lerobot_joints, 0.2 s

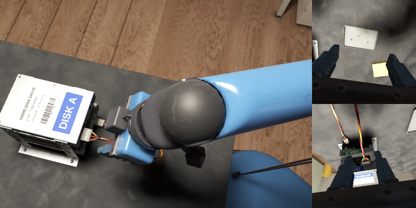R joints -30 7 94 -15 -77 31, 538 -16 131, 49 -1 -87, 2 100 0, 42. L joints -3 21 87 0 -107 3, 557 194 161, 0 0 -100, 0 100 0, 94. Torso joints 807. Camera 455 127 665, 4 -38 -92, -97 -22 5
{"right_j1.pos": -30.1, "right_j2.pos": 7.4, "right_j3.pos": 94.5, "right_j4.pos": -15.2, "right_j5.pos": -76.6, "right_j6.pos": 31.1, "right_grip.pos": 44, "left_j1.pos": -2.6, "left_j2.pos": 20.8, "left_j3.pos": 86.5, "left_j4.pos": 0.0, "left_j5.pos": -107.4, "left_j6.pos": 2.6, "left_grip.pos": 100, "t1.pos": 807.3}

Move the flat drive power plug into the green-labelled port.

{"right_j1.pos": -30.0, "right_j2.pos": 7.6, "right_j3.pos": 93.9, "right_j4.pos": -15.3, "right_j5.pos": -76.0, "right_j6.pos": 31.1, "right_grip.pos": 44, "left_j1.pos": -2.6, "left_j2.pos": 20.8, "left_j3.pos": 86.5, "left_j4.pos": 0.0, "left_j5.pos": -107.4, "left_j6.pos": 2.6, "left_grip.pos": 100, "t1.pos": 807.3}
